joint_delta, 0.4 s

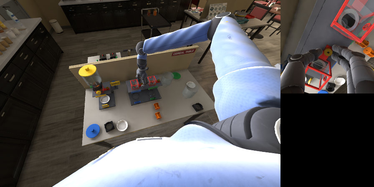R joints 91 38 -112 106 -69 -5 -51, 710 -192 207, 0 0 -100, -88 -47 0, 28, tips 0 -26 177, 15 24 178, -15 24 178. Torso joints 866. Base. Head -15 56. Camera 127 -25 929, 54 -14 -83, -26 -97 0

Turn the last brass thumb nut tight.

R499499500500500499501491t500505500i500495500m500496500 B500500500
